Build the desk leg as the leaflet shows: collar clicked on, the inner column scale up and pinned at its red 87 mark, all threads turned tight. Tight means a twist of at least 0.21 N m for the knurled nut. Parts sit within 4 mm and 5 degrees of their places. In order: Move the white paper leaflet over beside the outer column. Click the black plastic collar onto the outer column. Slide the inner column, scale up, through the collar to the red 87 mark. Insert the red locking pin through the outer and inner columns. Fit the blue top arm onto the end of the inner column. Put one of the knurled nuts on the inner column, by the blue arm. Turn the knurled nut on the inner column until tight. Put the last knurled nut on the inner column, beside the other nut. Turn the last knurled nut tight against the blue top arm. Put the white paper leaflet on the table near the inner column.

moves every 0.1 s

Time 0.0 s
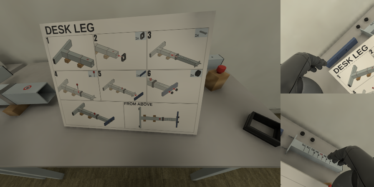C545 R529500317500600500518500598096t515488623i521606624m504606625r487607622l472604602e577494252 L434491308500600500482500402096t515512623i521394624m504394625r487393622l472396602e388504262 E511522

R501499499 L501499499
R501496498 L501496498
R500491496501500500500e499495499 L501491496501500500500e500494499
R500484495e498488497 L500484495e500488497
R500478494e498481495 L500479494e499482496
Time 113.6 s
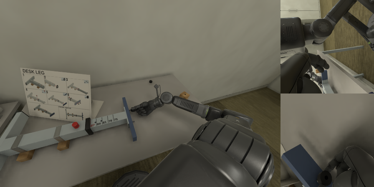C544 R491630347405500470491595530014t515528624i516568625m506545562r490543556l478542550e600595305 L389602212516566574403499522081t515502624i523406625m506405625r490459566l478460559e410579132 E463542

R494500499
R495500499
R495500500
R496500500
R496500500
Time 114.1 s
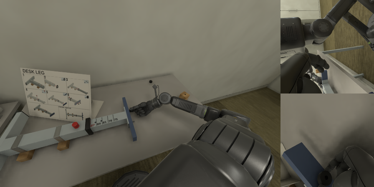C544 R489630346405500470491595530014t515528624i516568625m506545562r490543556l478542550e599596306 L389602212516566574403499522081t515502624i523406625m506405625r490459566l478460559e410579132 E463542

R497500499
R497500500
R500500501
hold
hold
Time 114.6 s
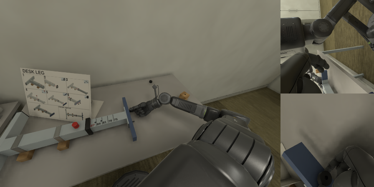C544 R489631346405500470491595530014t515528624i516568625m506545562r490543556l478542550e599596306 L389602212516566574403499522081t515502624i523406625m506405625r490459566l478460559e410579132 E463542

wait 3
Rt501507498i501493498m500500501r500500501l500500501
Rt500498500i500503500m500500502
Rt499495500i501505500m500500503r500499502l500499502
Rt494497500i505503500r500499502
Rt488501500i512499500m500500502r500499502l501499502
Rt484506500i515494500m500499502r500500502
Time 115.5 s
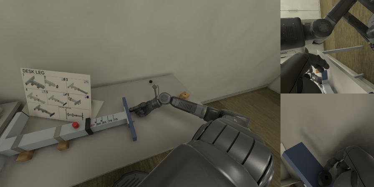C544 R489631346405500470491595530019t509525624i522571625m506545566r490542558l478541553e599596306 L389602212516566574403499522081t515502624i523406625m506405625r490459566l478460559e410579132 E463542

Rt487508500i513492500
Rt495509500i504492500l500500501
Rt504510500i497491499m500500501r500500501
Rt508511499i493489498l500500501
Rt509506500i495492498r500500501
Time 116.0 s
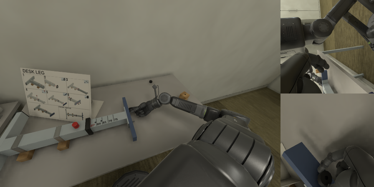C544 R489631346405500470491595530002t500536624i531561625m506544568r490542560l478541554e599596306 L389602212516566574403499522081t515502624i523406625m506405625r490459566l478460559e410579132 E463542

Ri495493498m500500501
Rt509504499i495494497
Rt510504498i493494497
Rt511504498i492494497r500500501
Rt512505498i492494497
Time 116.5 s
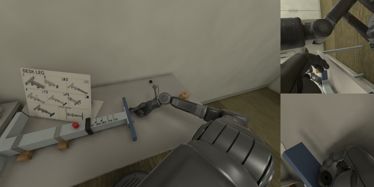C544 R489631346405500470491595530008t504532624i525565625m506544568r490542561l478541555e599596306 L389602211516566574403499522081t515502624i523406625m506405625r490459566l478460559e410579132 E463542

Rt512507498i493493497l501500501
Rt511508497i494492497
Rt509509497i495491498
Rt505499500i497500500
Rt503497500i498503500m500500501
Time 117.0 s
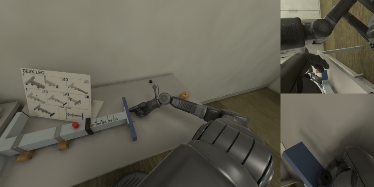C544 R488631346405500470491595530014t515528624i515568625m506544568r490542562l479541556e599596306 L389602212516566574403499522081t515502624i523406625m506405625r490459566l478460559e410579133 E463542

Rt502496500i499504500
Rt497497500i502503500
Rt490499500i510500500
Rt484504500i516495500
Rt484508500i516492500
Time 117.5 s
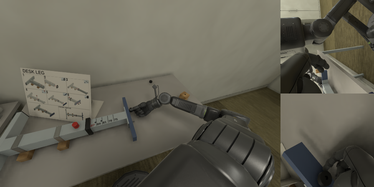C544 R489630346405500470491595530018t507525624i524570625m506544569r490542562l479541556e599596306 L389602212516566574403499522081t515502624i523406625m506405625r490459566l478460559e410579132 E463542

Rt490509500i508492500
Rt499510500i500491499
Rt507511499i495490498
Rt509510499i494490498
Rt509505499i495493498
